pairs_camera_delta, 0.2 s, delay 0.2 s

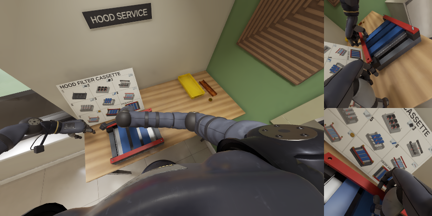R -206 66 678, 5 49 87, -40 -79 47, 9, tips 18 29 107, 18 62 109, 6 45 63, -10 43 56, -22 41 51. L -433 155 623, 0 53 85, -93 32 -20, 40, tips 15 -9 124, 15 -84 126, 6 -44 74, -10 -40 66, -21 -39 60. Base. Head -18 58. Camera 698, 0 -53 -85

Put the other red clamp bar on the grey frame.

R: position x=+1 y=+1 z=+2 rotation rx=-0.4 ry=+0.0 rz=+0.0 grip=-9 thumb thumb_x=-1 thumb_y=+2 thumb_z=-3 index index_x=+1 index_y=-6 index_z=-3 middle middle_x=+0 middle_y=+0 middle_z=+0 ring ring_x=+0 ring_y=+0 ring_z=+0 little little_x=+0 little_y=+0 little_z=+0 | L: position x=+0 y=+0 z=+0 grip=-1 thumb thumb_x=+0 thumb_y=+0 thumb_z=+0 index index_x=+0 index_y=+0 index_z=+0 middle middle_x=+0 middle_y=+0 middle_z=+0 ring ring_x=+0 ring_y=+0 ring_z=+0 little little_x=+0 little_y=+0 little_z=+0 | base forward=+0 left=+0 turn_left=+0.0 | head pan=-0.2 tilt=-0.1
